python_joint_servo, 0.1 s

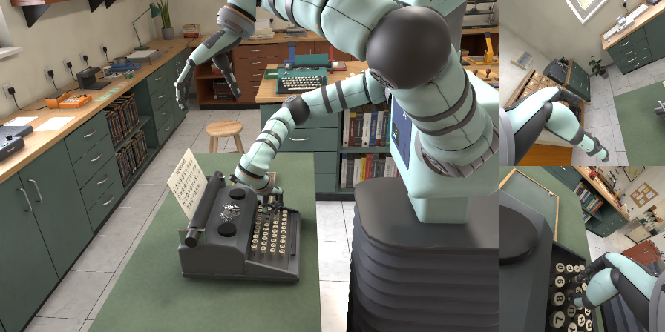R joints 72 24 -80 81 137 -136 -107, 402 -86 80, 5 7 -100, -63 -77 -9, 15, tips 11 19 105, 13 56 106, 6 37 63. L joints 138 72 -99 97 134 -115 115, 467 242 544, 0 0 -100, -87 -50 0, 81, tips 13 10 103, 18 -89 104, 3 -90 105. Torso joints 321. Base. Camera 306 888 746, 14 -88 -46, -99 -12 -7
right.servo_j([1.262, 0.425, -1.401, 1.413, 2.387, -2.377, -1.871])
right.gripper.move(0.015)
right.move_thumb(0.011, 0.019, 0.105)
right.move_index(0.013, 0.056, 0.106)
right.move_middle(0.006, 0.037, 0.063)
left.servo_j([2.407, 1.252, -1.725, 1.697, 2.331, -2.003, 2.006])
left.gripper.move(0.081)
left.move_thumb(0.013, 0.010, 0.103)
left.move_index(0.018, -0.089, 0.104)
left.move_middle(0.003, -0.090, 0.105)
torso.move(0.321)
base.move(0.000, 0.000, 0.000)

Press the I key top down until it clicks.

right.servo_j([1.251, 0.415, -1.407, 1.390, 2.381, -2.380, -1.880])
right.gripper.move(0.000)
right.move_thumb(0.014, 0.025, 0.104)
left.servo_j([2.408, 1.247, -1.725, 1.691, 2.333, -2.004, 2.005])
